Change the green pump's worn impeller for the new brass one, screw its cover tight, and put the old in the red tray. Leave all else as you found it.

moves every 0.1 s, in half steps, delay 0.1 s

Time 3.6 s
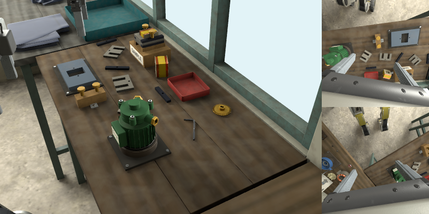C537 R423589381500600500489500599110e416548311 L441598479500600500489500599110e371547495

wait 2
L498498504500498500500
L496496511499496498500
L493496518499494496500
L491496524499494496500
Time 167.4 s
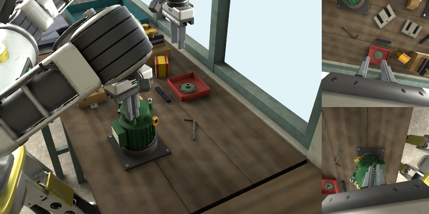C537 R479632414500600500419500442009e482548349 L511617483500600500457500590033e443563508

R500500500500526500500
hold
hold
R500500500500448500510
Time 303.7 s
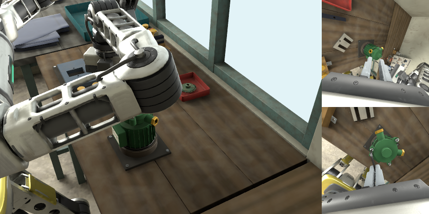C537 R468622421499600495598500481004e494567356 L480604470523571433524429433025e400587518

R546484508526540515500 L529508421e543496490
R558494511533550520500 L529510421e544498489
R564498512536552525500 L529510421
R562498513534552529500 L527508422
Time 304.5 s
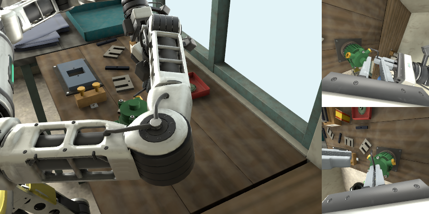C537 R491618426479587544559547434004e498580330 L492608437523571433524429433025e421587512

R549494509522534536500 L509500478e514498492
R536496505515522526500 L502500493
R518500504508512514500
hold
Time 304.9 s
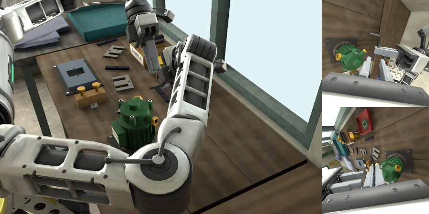C537 R501617427471572563526570433004e497589324 L494608431523571433524429433025e425586510

hold
hold
R500500500
L500504497
L503512490
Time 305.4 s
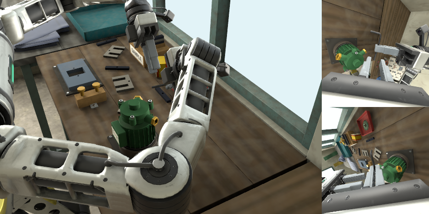C537 R502617428471571565523571433004e497589324 L494608431523571433524429433025e425586510

L507522480
L510532470
L509532468
L506526475
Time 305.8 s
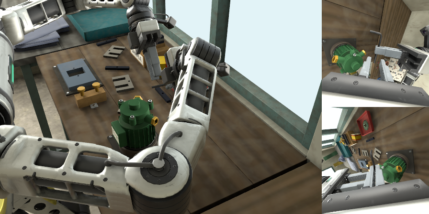C537 R502617428471571565523571433004e497589324 L495613427523571433524429433025e427588508

L505516486
L502506493
hold
L500500500
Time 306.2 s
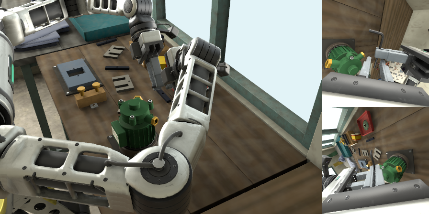C537 R502617428471571565523571433004e497589324 L496616423523571433524429434025e430589507

L501500502500500500475
hold
hold
hold
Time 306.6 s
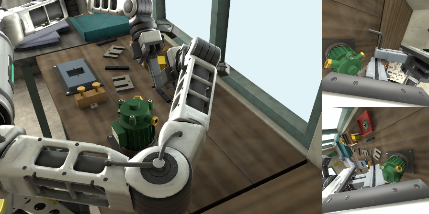C537 R502617428471571565523571433004e497589324 L496616423523571433524429433004e430589506

hold
hold
R500498500500500500514
hold
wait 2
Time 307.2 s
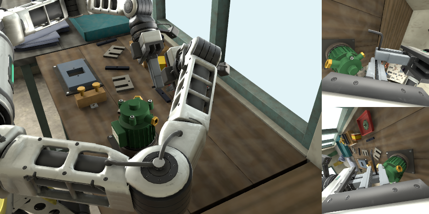C537 R502616428471571565523571433018e497589324 L496616423523571433524429434004e430589506

R502494493 L499500498
R507482482
R515466466
R523452448
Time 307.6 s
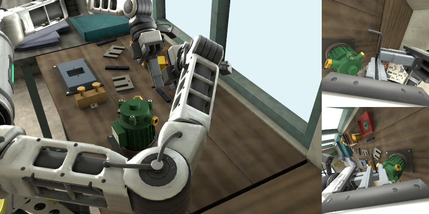C537 R503614425471571565523571433018e497589323 L496617423523571433524429434004e430589506

R529452431499502498522
R530466420500502497500
R531480414 L504502502502496503500
R533490410502502499500 L512504506507488512500
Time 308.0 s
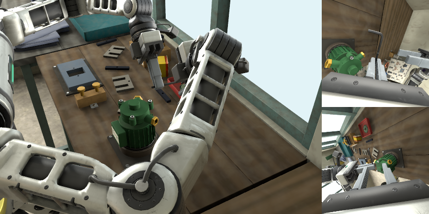C537 R509605410473571565524571433040e494586313 L496617423523571433524429434004e430589506

R532492409500502497500 L524510509515476526500
R532492409500502497500 L538514514522464539500e544456465
R529492421 L544516519525454544500e555446449
R521494442500502500500 L546518521530448543500
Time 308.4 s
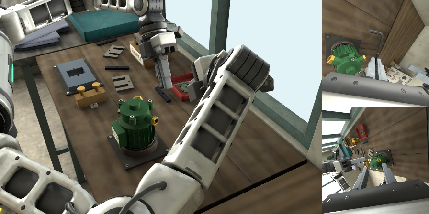C537 R516603390475571566524571434040e488586301 L503619426519583447552446434004e436584502

R510496467 L546518521532444539500
R506498488 L546514521534442535500
R502502499499500498500 L546514521536440531500
R500502500 L547514523536440525500
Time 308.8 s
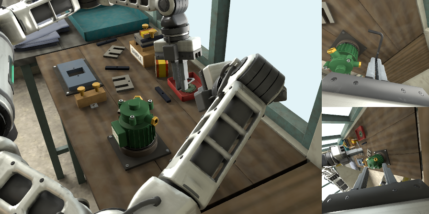C537 R518602384476571567523571433040e485587297 L512623430509596474587480456004e447575488

L540524520533446520500e539488418
L531542514527458512500e531502432
L520570510518472507500e520522457
L509594506
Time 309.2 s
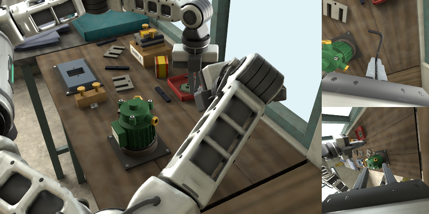C537 R518602384476571566524570433040e485586297 L520630434500600498599499488004e456572471

L501608502
L500612500
L500604500
L500588500e506542488
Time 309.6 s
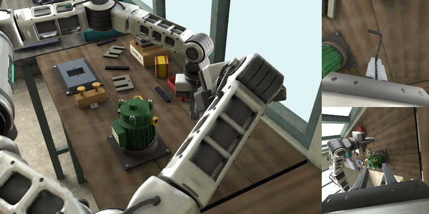C537 R518602384476571566524570433040e485586297 L521653434500600500600500491004e458583468

L500568500e503532490
Re500500500 L499548498
L499532498
L500516500
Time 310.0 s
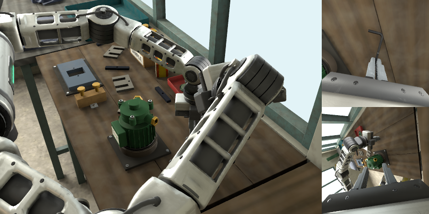C537 R519602384476571566523570433040e485587297 L521666434500600500600500491004e459591466

L500512500
L501506502
L500502500
hold
hold
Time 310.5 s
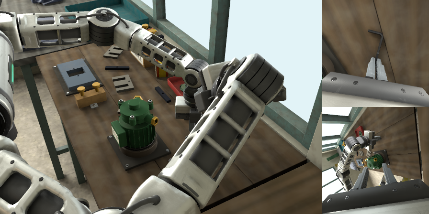C537 R518602384476571566524570433040e485586297 L521669434500600500600500491004e459593466

L500500500500500500510
hold
hold
hold
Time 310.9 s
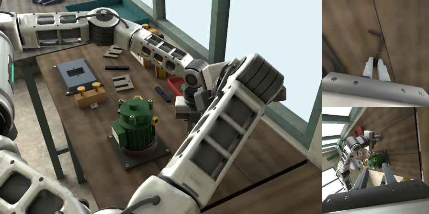C537 R518602384476571566524570433040e485586297 L521669434500600500600500491014e459593466

L500496500
L500490500
L500478503
L499462506
L501442512500500500516
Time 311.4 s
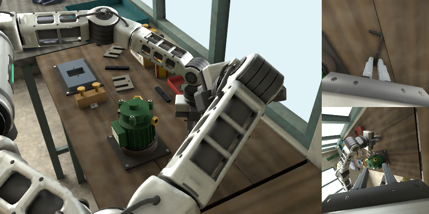C537 R518602384476571566524571433040e485586297 L521666434500600500600500491014e459592466

L502424516
L502412516
L502406513
L500404507e496444501
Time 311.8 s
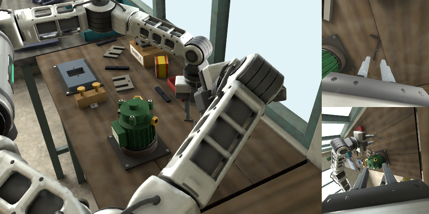C537 R518602384476571566524571433040e485586297 L521651437501600500600499491030e458584470

L501402504e495446496
L500402500e495456494
L498410501e496458491
L500428500
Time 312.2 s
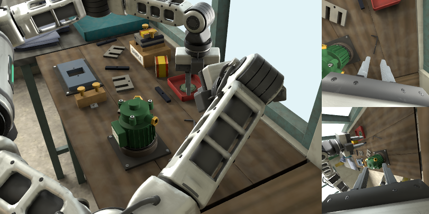C537 R518602384476571566524571433040e485586297 L521630438500600500600500491030e456573471

L500450500
L500474500
L500490500
hold
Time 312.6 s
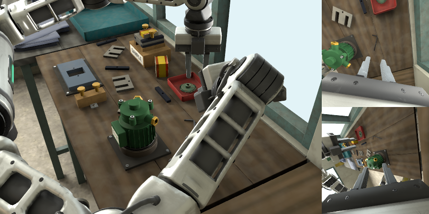C537 R518602384476571566524571433040e485586297 L521618439500600500600500491030e456567469

hold
hold
hold
hold
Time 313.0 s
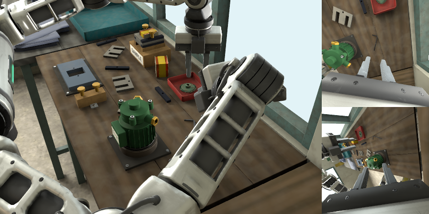C537 R518602384476571566524570433040e485586297 L521618438500600500600500491030e456567469

hold
hold
hold
hold
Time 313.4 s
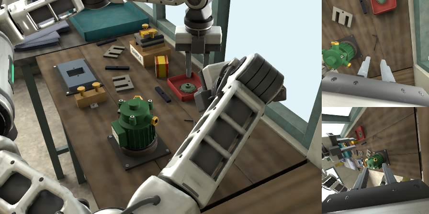C537 R518602384476571566524570433040e485586297 L521618438500600500600500491030e456567469

done
